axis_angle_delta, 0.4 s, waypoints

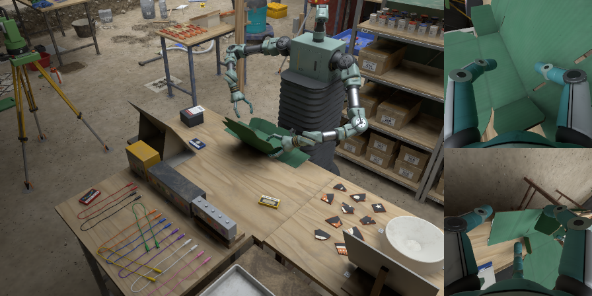R 408 -250 835, 15 56 -82, 14 81 57, 96, tips 0 -56 146, 49 28 146, -48 28 147. L 540 94 815, 23 -82 -53, -84 11 -53, 79, tips 0 40 145, 42 -24 146, -47 -29 147. Base. Camera 1852 1063 2030, -55 -58 -60, -70 71 -4

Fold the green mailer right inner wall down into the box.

right position: -4.6 -0.5 -3.3; rotation: 0.84 -0.36 -0.40 19.0; thumb: 0.0 -0.1 0.0; index: 0.0 0.0 0.0; middle: 0.0 0.0 0.0
left position: 0.0 0.1 -1.0; rotation: 0.69 -0.73 0.04 1.0; gripper: 8.2; thumb: 0.0 0.8 0.2; index: 0.0 0.0 0.0; middle: 0.4 0.4 0.0
base: 0.1 0.0 0.0
